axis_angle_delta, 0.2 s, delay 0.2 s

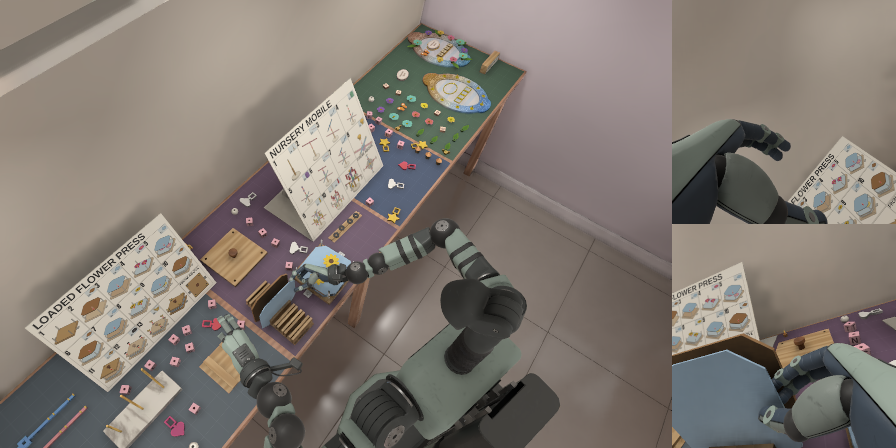R 540 120 102, 2 94 -34, 100 -1 1, 12, tips 12 27 104, 20 52 105, 5 51 105, -8 34 56. L 421 369 386, 71 0 -71, -71 -1 -71, 63, tips 12 -1 105, 20 -77 105, 5 -77 106, -8 -34 55. Base. Camera 29 432 1407, 40 -36 -84, -62 -78 4

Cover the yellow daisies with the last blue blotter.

right position: 0.0 0.1 0.0; gripper: 0.3; thumb: 0.0 0.5 0.0; index: 0.0 -0.5 0.0; middle: 0.0 -0.4 0.0; ring: 0.0 0.0 0.0
left position: 0.0 0.0 0.0; rotation: 0.98 0.13 -0.17 0.1; gripper: 6.3; thumb: 0.0 0.0 0.0; index: 0.0 0.0 0.0; middle: 0.0 0.0 0.0; ring: 0.0 0.0 0.0
base: 0.0 0.0 0.0
